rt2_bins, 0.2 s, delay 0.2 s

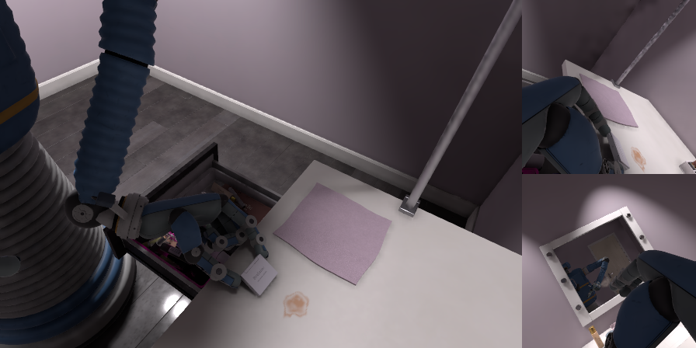R 671 -191 391, 77 58 -25, 63 -66 40, 154, tips 26 -17 196, 37 167 199, 7 168 200, -22 168 194. L 807 149 176, 92 -9 -38, -9 -100 2, 32, tips 26 -35 198, 27 -116 199, 11 -71 101, -18 -68 90. Camera 1010 -148 775, -37 61 -70, 83 56 5

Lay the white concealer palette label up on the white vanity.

0 128 128 128 128 128 128 0 128 128 128 128 128 128 128 128 128 128 128 128 128 127 127 128 128 128 227 128 128 128 128 128 128 128 128 128 128 128 128
